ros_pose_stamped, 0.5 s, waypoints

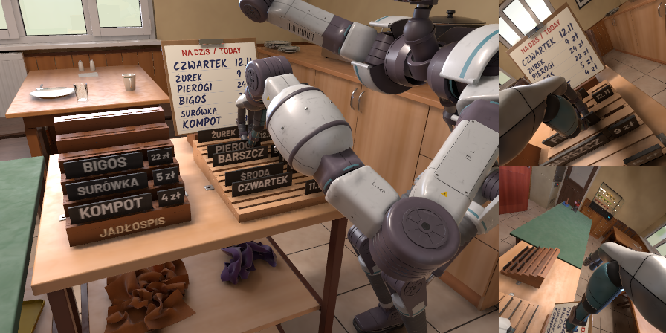R 723 -221 511, 0 0 -100, 100 0 0, 119, tips 21 -14 152, 30 130 154, 6 130 155. L 594 -93 90, 1 -15 -99, -11 98 -15, 0, tips 22 -47 152, 33 -67 154, 9 -67 154. Base. Camera 889 829 454, -28 -86 -42, -95 30 1
right_pose: {position: {x: 0.7226, y: -0.2207, z: 0.5105}, orientation: {x: 0.707, y: 0.707, z: 0.000, w: 0.000}}
right_gripper: {position: 0.1190}
right_thumb: {thumb_x: 0.0213, thumb_y: -0.0136, thumb_z: 0.1519}
right_index: {index_x: 0.0300, index_y: 0.1296, index_z: 0.1536}
right_middle: {middle_x: 0.0057, middle_y: 0.1303, middle_z: 0.1545}
left_pose: {position: {x: 0.5939, y: -0.0928, z: 0.0903}, orientation: {x: -0.055, y: 0.996, z: -0.074, w: 0.003}}
left_gripper: {position: 0.0000}
left_thumb: {thumb_x: 0.0215, thumb_y: -0.0472, thumb_z: 0.1522}
left_index: {index_x: 0.0331, index_y: -0.0671, index_z: 0.1539}
left_middle: {middle_x: 0.0089, middle_y: -0.0671, middle_z: 0.1538}
base: {forward: 0.0000, left: 0.0000, turn_left: 0.000}

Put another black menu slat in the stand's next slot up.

right_pose: {position: {x: 0.7231, y: -0.2209, z: 0.5105}, orientation: {x: 0.707, y: 0.707, z: 0.000, w: 0.000}}
right_thumb: {thumb_x: 0.0212, thumb_y: -0.0135, thumb_z: 0.1519}
left_pose: {position: {x: 0.6014, y: -0.0911, z: 0.1640}, orientation: {x: -0.055, y: 0.996, z: -0.074, w: 0.003}}
left_thumb: {thumb_x: 0.0236, thumb_y: -0.0674, thumb_z: 0.1446}
left_index: {index_x: 0.0310, index_y: -0.0571, index_z: 0.1499}
left_middle: {middle_x: 0.0080, middle_y: -0.0574, middle_z: 0.1491}
base: {forward: 0.0000, left: 0.0002, turn_left: 0.000}
